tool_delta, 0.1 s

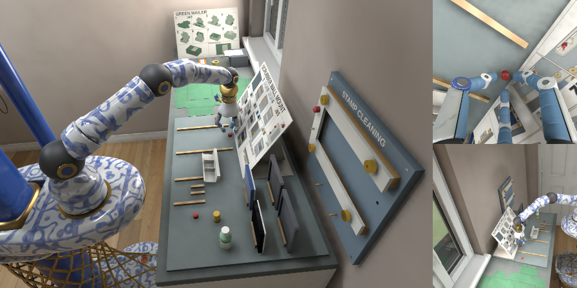R 25 749 920, 0 100 0, 100 0 9, 33, tips 0 -24 146, 22 12 146, -21 12 147. Base. Camera 801, -3 67 74, 100 4 0

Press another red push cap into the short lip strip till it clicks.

R500500503500500500495t500505500i497498500m504498500 B500500500
